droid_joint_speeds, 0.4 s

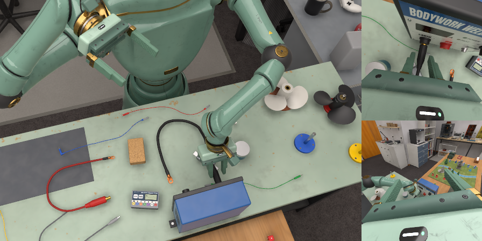R joints 102 65 -24 141 -126 99 9, 391 -206 517, 87 45 -22, 49 -85 21, 110. L joints 93 5 -92 78 -145 91 41, 589 -41 88, 39 -6 -92, -16 -99 0, 33. Torso joints 267. Camera 809 -335 1129, -37 23 -90, 44 90 5

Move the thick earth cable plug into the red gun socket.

[0.00, 0.00, 0.00, 0.00, 0.00, 0.00, 0.00, 0.00, -0.11, -0.07, -0.02, -0.20, -0.01, -0.14, -0.04, 0.70, 0.000]
